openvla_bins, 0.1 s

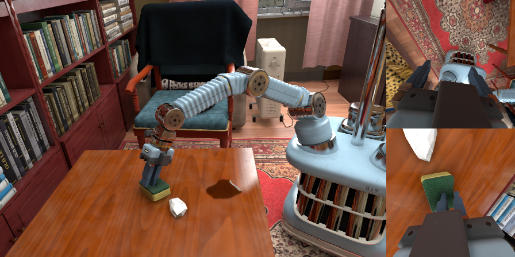R -143 171 904, -32 93 19, -65 -7 -75, 18. L 576 -71 578, 7 88 48, -81 -23 54, 94. Camera 613, -7 -88 -47

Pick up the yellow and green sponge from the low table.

131 122 140 136 132 119 50 128 128 128 128 128 128 255
